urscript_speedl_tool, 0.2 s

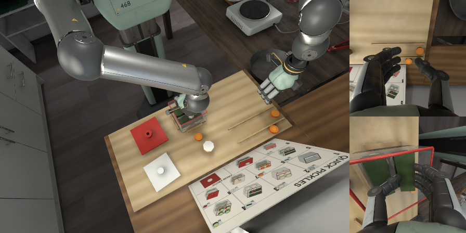R -27 682 379, -20 89 41, -39 -46 80, 23, tips 0 -22 145, 23 19 146, 0 19 146, -23 19 146. L 308 594 363, -2 100 1, 93 1 36, 30, tips 0 24 145, 23 -23 146, 0 -23 147, -23 -23 146. Base. Camera 761, -9 90 44, 99 10 0

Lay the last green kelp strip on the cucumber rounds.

speedl(in_tool([-0.001, -0.005, 0.010, -0.01, 0.00, 0.00]), a=5) # right
rq_move(213) # right
set_thumb([0.000, -0.015, 0.001]) # right
set_index([0.000, 0.009, 0.002]) # right
set_middle([0.000, 0.011, 0.001]) # right
set_ring([0.000, 0.009, 0.001]) # right
speedl(in_tool([0.000, -0.001, -0.002, 0.00, 0.00, 0.00]), a=5) # left
rq_move(194) # left
set_thumb([0.000, 0.000, 0.000]) # left
set_index([0.000, 0.000, 0.000]) # left
set_middle([0.000, 0.000, 0.000]) # left
set_ring([0.000, 0.000, 0.000]) # left
set_base([0.000, 0.000, 0.00])
